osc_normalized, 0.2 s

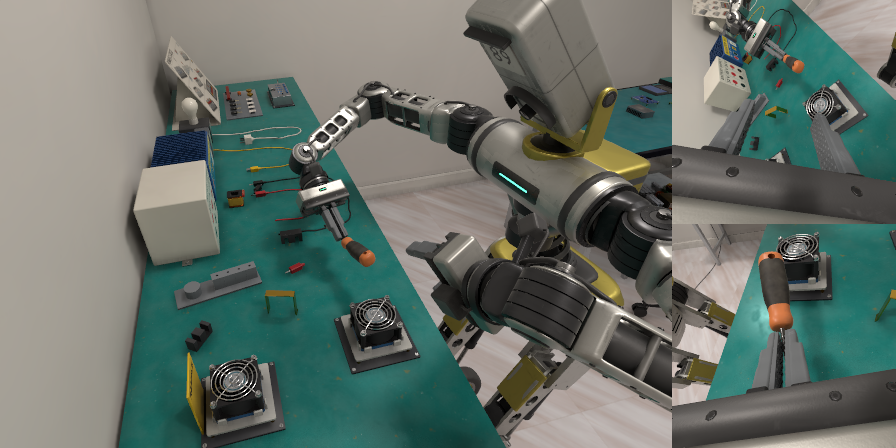R 379 -197 104, -10 85 -52, 99 13 1, 5. L 381 151 291, 0 -87 -50, -42 45 -79, 60. Base. Camera 649 517 694, -28 -76 -59, -93 37 -3

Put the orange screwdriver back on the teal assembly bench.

[-0.028, -0.147, -0.232, -0.123, -0.007, 0.046, 0.99, -0.010, 0.024, 0.006, 0.000, 0.000, 0.000, -0.09, 0.000, 0.000, 0.000]
